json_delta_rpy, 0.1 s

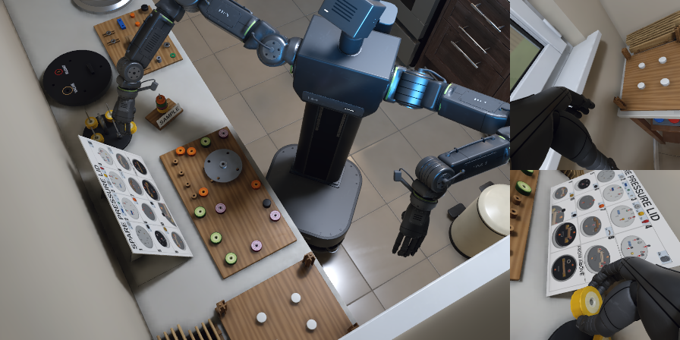R 339 -616 149, 3 -13 -99, 99 16 1, 35, tips 13 16 105, 20 63 105, 6 63 105, -8 35 48, -18 35 43. L 482 278 316, 0 0 -100, -100 0 0, 81, tips 13 10 103, 18 -89 104, 3 -90 105, -11 -90 102, -24 -88 86. Base. Camera 1041 46 1515, -45 -14 -88, -33 94 2

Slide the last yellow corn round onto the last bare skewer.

{"right": {"position": {"x": -2.7, "y": -14.6, "z": 3.1}, "rotation": {"roll": 0.0, "pitch": -0.1, "yaw": -1.8}, "grip": 0.25}}
